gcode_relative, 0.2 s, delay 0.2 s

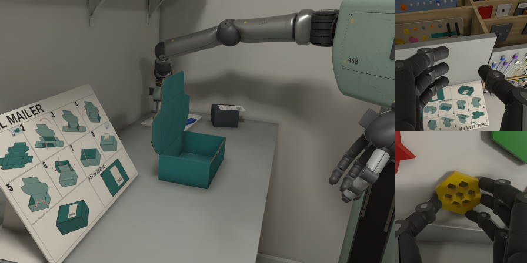R 455 -741 871, 0 0 -100, 48 88 0, 50, tips 0 -35 145, 23 30 146, 0 32 146, -23 11 146. L 448 269 1054, 42 -17 -89, 69 70 19, 39, tips 0 33 145, 23 -24 147, 0 -24 147, -23 -24 146. Base. Camera 918 638 1325, -40 -85 -33, -91 40 7

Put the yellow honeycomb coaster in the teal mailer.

T1 G91 G1 X-7.1 Y21.5 Z20.7 A-0.6 B-0.9 C-0.5 S34.9
T2 G91 G1 X0.0 Y0.0 Z0.0 A0.0 B0.0 C0.0 S39.2
